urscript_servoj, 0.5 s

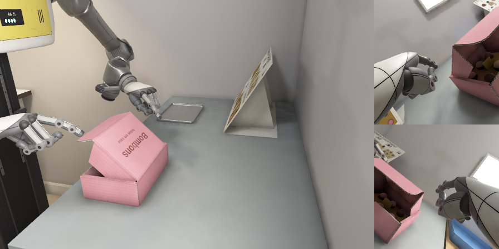R joints -40 32 -21 134 -20 -9 34, 359 -245 147, 60 22 -77, 72 26 64, 0, tips 27 85 102, 31 119 131, 6 43 70, -11 41 64. L joints 8 48 -67 124 -41 -44 78, 437 94 103, 43 -23 -87, -76 42 -49, 0, tips 27 -85 102, 31 -119 131, 6 -43 70, -10 -41 63. Torso joints 833. Base. Camera 773 -688 431, -25 89 -38, 97 26 -2
servoj([-0.7030, 0.5659, -0.3605, 2.3398, -0.3445, -0.1540, 0.5885]) # right
rq_move(255) # right
set_thumb([0.027, 0.085, 0.102]) # right
set_index([0.031, 0.119, 0.131]) # right
set_middle([0.006, 0.043, 0.070]) # right
set_ring([-0.011, 0.041, 0.064]) # right
servoj([0.1425, 0.8423, -1.1780, 2.1625, -0.7153, -0.7657, 1.3608]) # left
rq_move(255) # left
set_thumb([0.027, -0.085, 0.102]) # left
set_index([0.031, -0.119, 0.131]) # left
set_middle([0.006, -0.043, 0.070]) # left
set_ring([-0.010, -0.041, 0.063]) # left
set_torso([0.833])
set_base([0.000, 0.000, 0.0000])

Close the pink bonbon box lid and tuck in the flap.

servoj([-0.6458, 0.6726, -0.4414, 2.4393, -0.3311, -0.2424, 0.6057]) # right
set_middle([0.006, 0.043, 0.069]) # right
servoj([0.5237, 1.0869, -1.3441, 2.1663, -0.2689, -0.4398, 1.2150]) # left
set_index([0.032, -0.118, 0.131]) # left
set_middle([0.006, -0.043, 0.069]) # left
set_base([0.000, 0.000, -0.0002])
